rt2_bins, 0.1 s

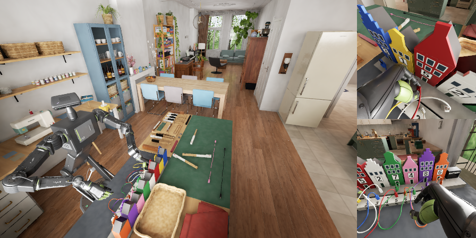R 517 -285 115, 28 54 -79, 90 -44 1, 10, tips 15 29 124, 15 65 125, 6 44 74, -10 40 66, -21 39 60. L 669 -25 66, 26 -49 -83, -62 -75 24, 0, tips 7 -35 124, 18 -54 126, 7 -45 62, -11 -43 56, -22 -42 51. Base. Camera 1183 -753 1077, -27 82 -51, 95 30 -2

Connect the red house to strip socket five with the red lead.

0 128 128 128 128 128 128 228 128 128 128 128 128 128 128 128 128 128 128 128 128 128 128 128 128 127 128 128 128 255 128 128 128 128 128 128 128 128 128 128 128 128 128 128 128 128 128 128
